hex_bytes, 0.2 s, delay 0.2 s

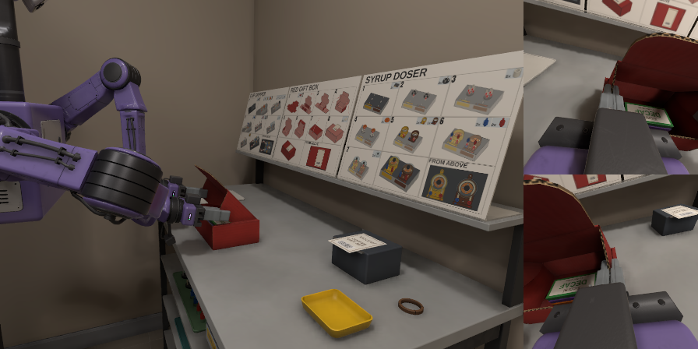R -100 269 843, 88 21 42, 42 2 -91, 6. L -191 254 1025, 88 18 44, 45 -2 -89, 2. Base. Camera 1225, 0 18 98, 100 -2 0

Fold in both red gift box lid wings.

800800800800800800FFF7FF8047FE8018088089EA800800800
